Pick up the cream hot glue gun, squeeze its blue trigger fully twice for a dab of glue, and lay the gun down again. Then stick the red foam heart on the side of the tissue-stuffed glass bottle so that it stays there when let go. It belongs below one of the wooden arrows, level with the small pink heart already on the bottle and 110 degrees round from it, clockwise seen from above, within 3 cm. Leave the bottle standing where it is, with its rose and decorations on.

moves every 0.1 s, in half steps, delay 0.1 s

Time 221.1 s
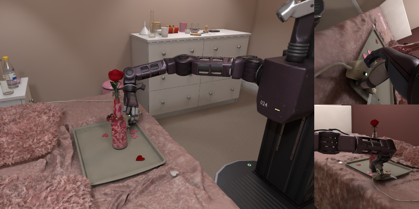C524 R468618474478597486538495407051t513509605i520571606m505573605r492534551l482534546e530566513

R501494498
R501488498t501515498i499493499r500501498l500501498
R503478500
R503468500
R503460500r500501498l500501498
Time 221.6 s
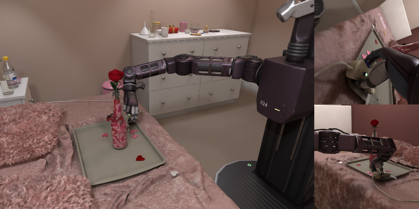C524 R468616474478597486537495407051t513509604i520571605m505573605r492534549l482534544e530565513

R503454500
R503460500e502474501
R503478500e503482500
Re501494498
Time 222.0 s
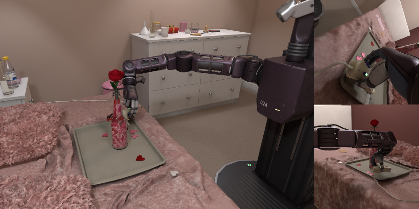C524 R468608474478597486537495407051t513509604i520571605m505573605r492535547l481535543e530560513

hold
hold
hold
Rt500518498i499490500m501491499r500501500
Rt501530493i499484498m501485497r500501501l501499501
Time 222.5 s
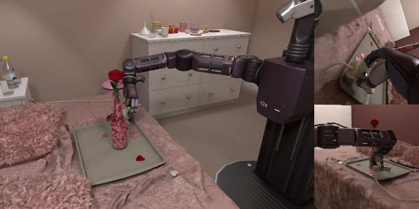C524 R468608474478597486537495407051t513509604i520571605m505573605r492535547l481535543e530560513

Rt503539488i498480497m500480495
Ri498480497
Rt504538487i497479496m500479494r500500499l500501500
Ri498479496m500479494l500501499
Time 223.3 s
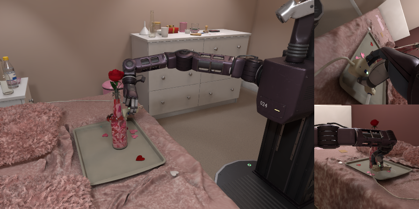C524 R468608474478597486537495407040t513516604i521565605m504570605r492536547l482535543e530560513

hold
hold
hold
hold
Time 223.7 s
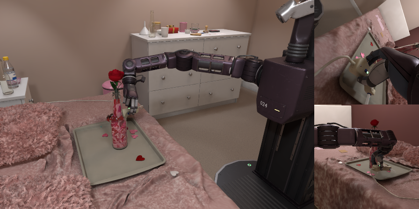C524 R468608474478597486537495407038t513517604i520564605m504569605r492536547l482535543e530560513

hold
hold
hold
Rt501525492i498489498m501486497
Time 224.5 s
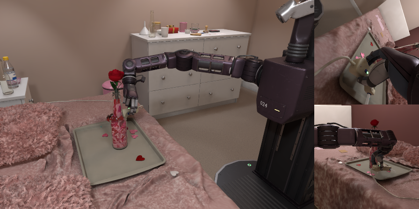C524 R468608474478597486537495407042t512514604i520567606m505571606r492536547l482535543e530560513

Rt500512498i499495499m501493498
Rt500512498m501494498
Rt501512499
Rt501512499i498494500m500493499
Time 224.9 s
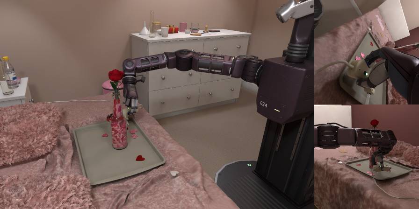C524 R468608474478597486537495407048t512510604i520569605m506572605r492536547l482535543e530560513

Rt501512499
Ri498494500
Rt501512499m501494499
hold
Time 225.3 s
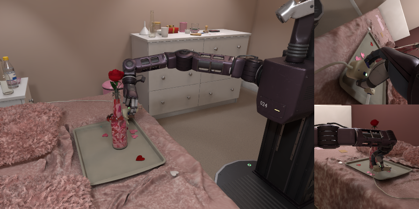C524 R468608474478597486537495407050t512509605i520570606m505572605r492536547l482535543e530560513

Ri499494499
hold
hold
Rt500512499
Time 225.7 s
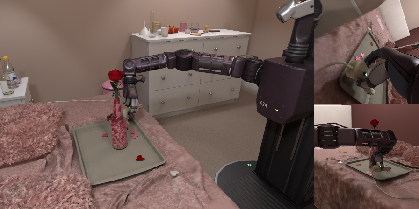C524 R468608474478597486537495407050t513509605i520570605m505572605r492536547l482535543e530560513

Rt500511499
Ri499495500
Rm500495499l500500501
Rr500500501
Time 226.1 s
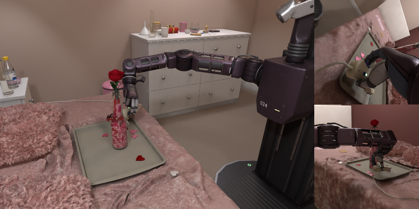C524 R468608474478597486537495407051t512508605i520570605m505572605r492536547l482535543e530560513

hold
hold
Rt501520497i499489499m501490498r500500501l501499501
Rt503533492i498483498m500483497
Rt504541487i498478496m500479495
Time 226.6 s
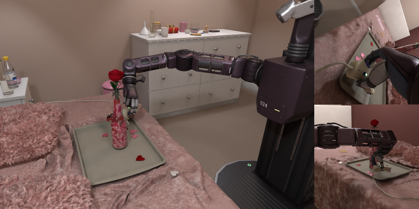C524 R468608474478597486537495407049t513509604i520570605m505572605r492536548l482535544e530560513

Rr499500499l500500499
Rm500480494
Rm500480494
Rm501480494
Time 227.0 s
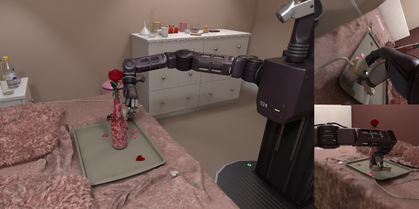C524 R468608474478597486537495407042t513514604i520567605m504570605r491536548l482535543e530560513

hold
hold
hold
hold
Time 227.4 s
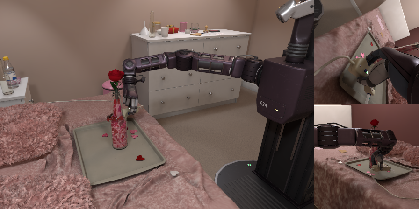C524 R468608474478597486537495407039t514516604i520565605m506569605r491536548l482535543e530560513

hold
hold
Rt502533488r500501499
hold
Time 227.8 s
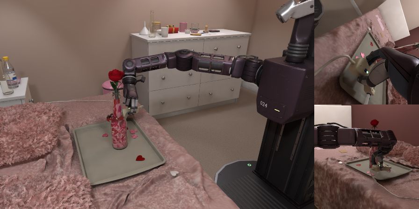C524 R468608474478597486537495407038t514517604i520565605m506569605r491536548l482535543e530560513

hold
hold
R501504498t501525492i498489498m500486497
R501510498t500519495i498492499m500489498
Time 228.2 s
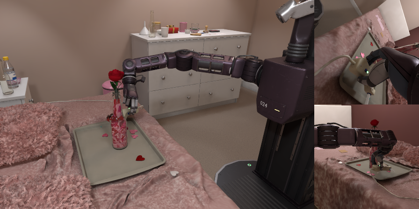C524 R468608474478597486537495407037t513517604i520564605m506569605r491536547l482535543e530561513

R503518500t500515497i498494500m500491499
R503518500t500512498i498495500m500492499
R503520500t501511498i499495499m501493498l500501500
R501520498t501512498i499495499m501493498
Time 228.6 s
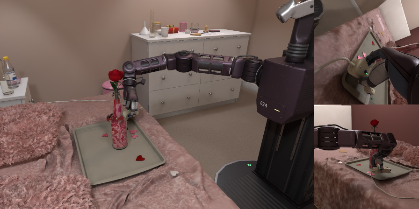C524 R468612474478597486538495407044t512512605i520567606m505571606r491536547l482535543e530563513

R501518498t501512498m501493498
R501514498t500512499m501493499
R503512500t500511499m501493499
R503510500i498494500
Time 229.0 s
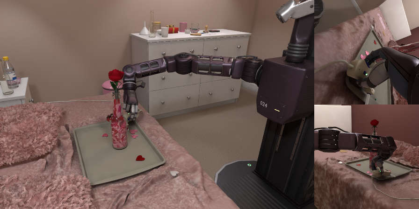C524 R468616474478597486538495407048t512510605i520569605m505572605r491536547l481536543e530565512

R503508500t501512499m501494499
hold
R502502501
hold
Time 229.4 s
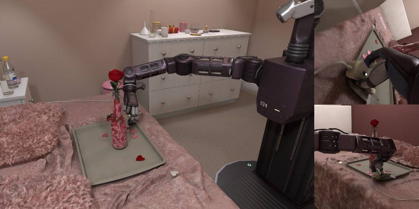C524 R468618474478597486538495407050t512509605i520570606m506572605r491536547l481536543e530566512

hold
hold
Rt501506500i499497500m500497500
Rt501500500i500499500m500499500
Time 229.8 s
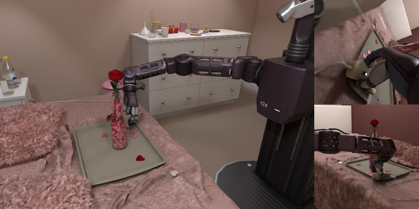C524 R468618474478597485538495407051t512509605i520571606m506573606r491536547l481536543e530566512

Rt500498500i500502500m500502500
R501498498t500496500i500503500m500504500
Rt500490500i499510500m500509500r500500501l500500501
Ri499510500m500509500r500498505l501498504
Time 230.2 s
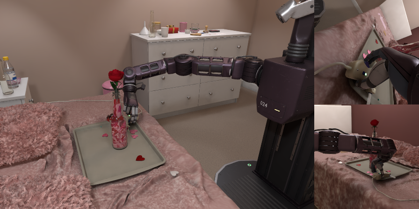C524 R468618474478597486537495407061t512504605i520576606m505578606r491536547l481536543e530566512

Ri500505500m500503500r500499503l500499503
R503498500t501499500r500498505l501498504
Rr500499504l500499503
Rl501499502
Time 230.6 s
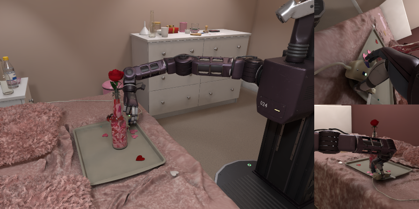C524 R468618474478597486537495407071t513498605i520581606m505581606r491534553l482533548e530566512

Rl500500501
Rr500500501l500500501
Rr500500501
hold
R503490500l501500501e500490500
R503476500e500476500
R503458500e500460500
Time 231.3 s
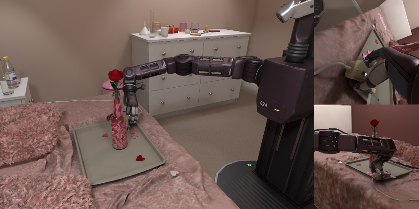C524 R468617474478597486537495407071t513498605i520581606m505581606r491534555l482533550e530564512

R501446498e500452500
R501442498e500450500
R503446500e502452501
R503450500e502454501
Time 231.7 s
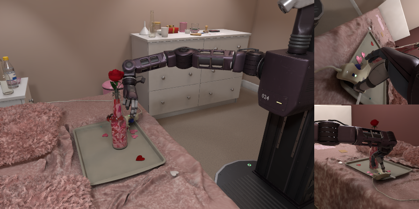C524 R468607474478597486537495407071t513498605i520581606m505581606r491534555l482533550e530554513

R503456500e499460502
R501458498e500460500
R501456498e500458500
R501456498e498456499
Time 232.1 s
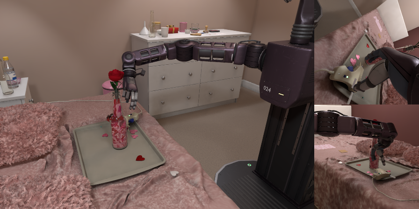C524 R468598474478597486537495407071t513498605i520581606m505581606r491534555l482533550e530545513

R503468500e500464497
R503484500
hold
hold
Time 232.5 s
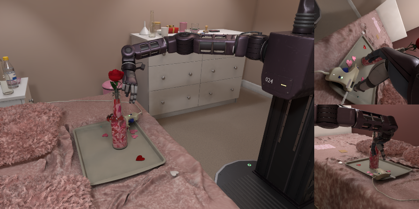C524 R468593474478597486537495407071t513498605i520581606m505581606r491534555l482533550e530541512

hold
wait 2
Ri499500500m500498499
Rt500498500i498503500m499485496
Rt500495499i495506499m499466483
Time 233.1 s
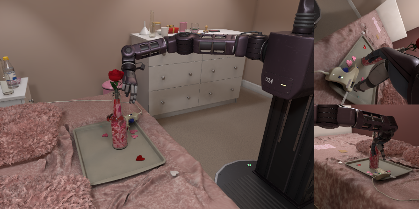C524 R468593474478597486537495407070t513498605i520581606m505579605r491534555l482533550e530541512

Rt500493499i494507498m499463468
Rt500493498m500474467
Rt500496499i498502499m500490477
Ri499501500m500497491
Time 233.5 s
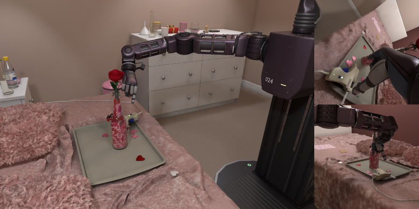C524 R468593474478597486537495407061t513491603i514589604m504539571r491534555l482533550e530541512

Rm501498494
hold
Rt500504501i499497501
R517500483501512498500t500510500i499488498
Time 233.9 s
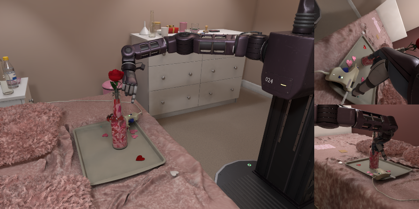C524 R468593474478597486537495407061t513489603i513589604m505537563r491534555l482533550e530541512

R535502459504526495500t500514495i499484491
R551502443503536493500t500514488i500487487
R555502439503538493500t500511488i501491489
R556504437503538493500t500509492i500497495
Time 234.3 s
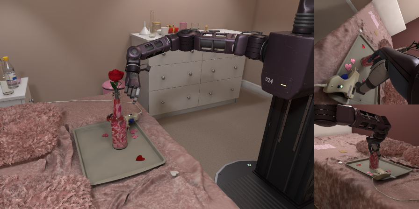C524 R474594466480598492520496402035t513506596i512570594m505536563r491534555l482533550e534536522

R554506436503538493500t500504496i501497498
R547508435503538493500t500502499i500497500
R543510434503540490500t500502499i500499500e492474478
R537512432500540490500t500506499i500496499m500500498r500500499l500500499e488482470
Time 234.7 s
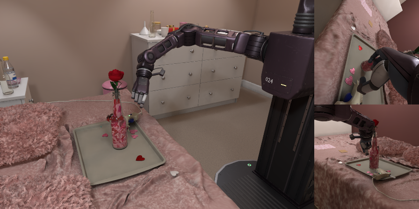C524 R484596454483599500494499400027t513512591i513566591m505536563r491534555l482533550e534530521

R531516430498540490500t500501500i500499500m500500499r500500501l500500499e486492466
R525518430496540492500t500498500l500499500e482494455
R521520429496540492500t500498500m500500501r500500501l500500501e482498449
R515522427495540491500e482514449
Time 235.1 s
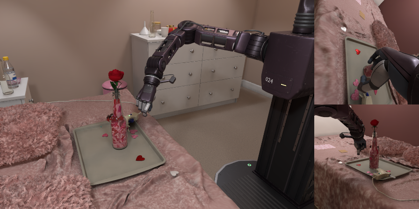C524 R490599441490599503468499405025t513513590i513565591m505536562r491534556l482532550e531528513

R509524428495540491500e481526447
R503524436495540491500
R501524439496540492500
R493530438497538495500
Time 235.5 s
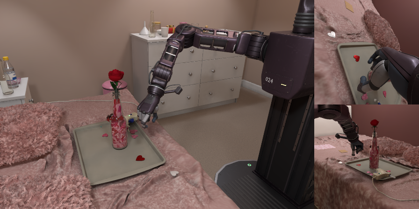C524 R492604427497600501444499417025t513514590i513565591m505536563r491534556l482533550e527533502

R486538432495534496500
R467550432496532499500
R449558439496532502500
R456546459497524503500
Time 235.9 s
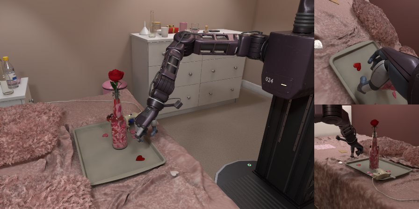C524 R487613414500600499426499432025t513514590i513565591m505536563r491534556l482533550e526542486

hold
R495502496
hold
hold
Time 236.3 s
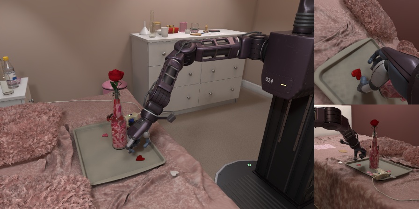C524 R483617411499600498421498439025t513514590i513565591m505536563r491534556l482533550e527545482

hold
hold
R499498502
hold
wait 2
